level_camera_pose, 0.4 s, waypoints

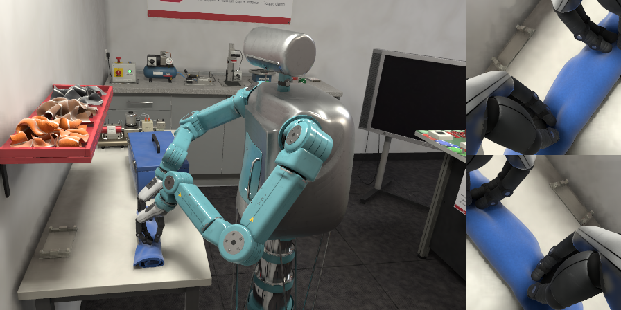R -227 725 1205, 12 99 5, -91 12 -40, 4, tips 15 37 124, 21 57 125, 4 56 125. L -202 726 1069, 13 99 -1, 99 -13 -4, 3, tips 15 -37 124, 21 -56 125, 4 -55 125. Base. Camera 768, 2 37 93, 100 -6 0
R443681551512599505409512460004t500500500i500500500m500500500 L449682517513599499599487496003t500500500i500500500m500500500 B500500500

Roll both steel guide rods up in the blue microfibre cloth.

R448682552513599505409514460006t500501500i500501500m500502501 L455683518514599499599486496006t500501501i499498501m500498501
